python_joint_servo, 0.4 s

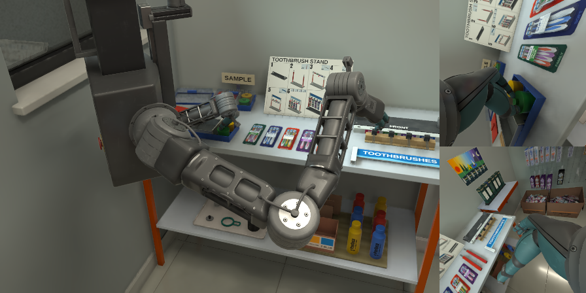R joints 57 51 -37 109 -117 75 -87, 606 -186 342, 18 74 -65, 86 -44 -27, 96, tips 15 -12 123, 21 106 124, 4 106 125, -13 107 122. L joints -2 28 -9 121 -22 -105 27, 410 424 56, -31 48 -82, -83 -56 -1, 11, tips 14 -28 125, 16 -64 126, 7 -44 67, -10 -41 60. Torso joints 391. Base. Camera -86 -1053 871, 26 82 -51, 94 -33 -6
right.servo_j([0.988, 0.887, -0.643, 1.904, -2.043, 1.307, -1.519])
right.gripper.move(0.096)
right.move_thumb(0.015, -0.012, 0.123)
right.move_index(0.021, 0.106, 0.124)
right.move_middle(0.004, 0.106, 0.125)
right.move_ring(-0.013, 0.107, 0.122)
left.servo_j([-0.042, 0.494, -0.151, 2.108, -0.387, -1.841, 0.475])
left.gripper.move(0.011)
left.move_thumb(0.014, -0.028, 0.125)
left.move_index(0.016, -0.064, 0.126)
left.move_middle(0.007, -0.044, 0.067)
left.move_ring(-0.010, -0.041, 0.060)
torso.move(0.391)
base.move(0.000, 0.000, 0.000)

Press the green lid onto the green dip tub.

left.servo_j([-0.029, 0.497, -0.144, 2.126, -0.381, -1.864, 0.456])
left.gripper.move(0.013)
left.move_thumb(0.016, -0.029, 0.125)
left.move_index(0.015, -0.068, 0.126)
left.move_middle(0.006, -0.044, 0.072)
left.move_ring(-0.010, -0.040, 0.065)
